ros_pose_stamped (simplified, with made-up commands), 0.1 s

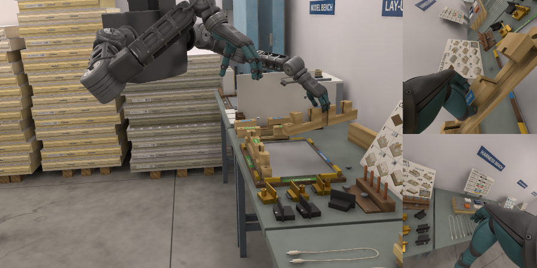R 581 -258 483, 0 0 -100, 100 0 0, 96, tips 15 -12 123, 21 106 124, 4 106 125, -13 107 122. L 529 486 210, 17 38 -91, -91 41 0, 24, tips 17 -29 123, 23 -68 125, 7 -67 125, -11 -43 56. Base. Camera 1168 -1196 657, -59 75 -30, 80 60 -6
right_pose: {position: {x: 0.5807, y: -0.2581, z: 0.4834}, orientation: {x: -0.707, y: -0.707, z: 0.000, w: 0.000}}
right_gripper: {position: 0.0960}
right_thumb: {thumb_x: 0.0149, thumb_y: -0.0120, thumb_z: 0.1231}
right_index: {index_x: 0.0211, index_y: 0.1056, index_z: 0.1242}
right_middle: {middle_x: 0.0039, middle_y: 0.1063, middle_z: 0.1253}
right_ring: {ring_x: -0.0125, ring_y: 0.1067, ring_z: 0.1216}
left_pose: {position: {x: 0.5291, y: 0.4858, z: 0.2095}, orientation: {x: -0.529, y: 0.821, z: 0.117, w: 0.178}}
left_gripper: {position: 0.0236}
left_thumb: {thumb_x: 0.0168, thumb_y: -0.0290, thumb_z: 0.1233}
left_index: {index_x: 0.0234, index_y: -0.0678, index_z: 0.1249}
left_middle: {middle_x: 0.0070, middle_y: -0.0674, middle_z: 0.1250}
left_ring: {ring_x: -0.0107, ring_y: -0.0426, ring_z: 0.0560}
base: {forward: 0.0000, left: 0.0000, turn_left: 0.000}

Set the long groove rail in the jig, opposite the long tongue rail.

right_pose: {position: {x: 0.5811, y: -0.2579, z: 0.4837}, orientation: {x: -0.707, y: -0.707, z: 0.000, w: 0.000}}
left_pose: {position: {x: 0.5261, y: 0.4668, z: 0.2109}, orientation: {x: -0.442, y: 0.872, z: 0.093, w: 0.187}}
left_gripper: {position: 0.0088}
left_thumb: {thumb_x: 0.0200, thumb_y: -0.0653, thumb_z: 0.1061}
left_index: {index_x: 0.0211, index_y: -0.0483, index_z: 0.1184}
left_middle: {middle_x: 0.0055, middle_y: -0.0473, middle_z: 0.1163}
left_ring: {ring_x: -0.0108, ring_y: -0.0426, ring_z: 0.0560}
